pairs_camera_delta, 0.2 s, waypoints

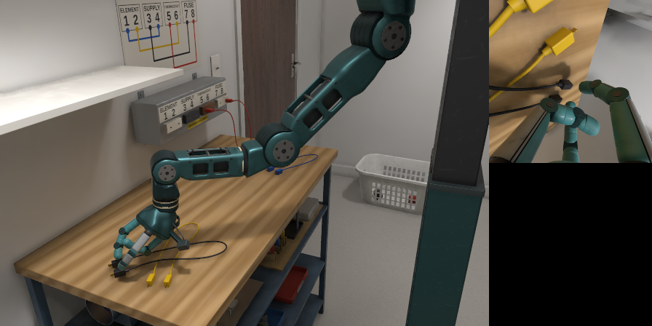R -275 226 947, -62 78 -1, -64 -51 -58, 34, tips 0 29 107, 20 12 153, -21 12 153. Base. Camera 603, -4 -92 -39

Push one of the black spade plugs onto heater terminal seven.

position x=+2 y=+18 z=+9 rotation rx=+1.1 ry=+3.8 rz=+1.3 grip=+1 thumb thumb_x=+0 thumb_y=+0 thumb_z=+0 index index_x=+0 index_y=+0 index_z=+0 middle middle_x=+0 middle_y=+0 middle_z=+0
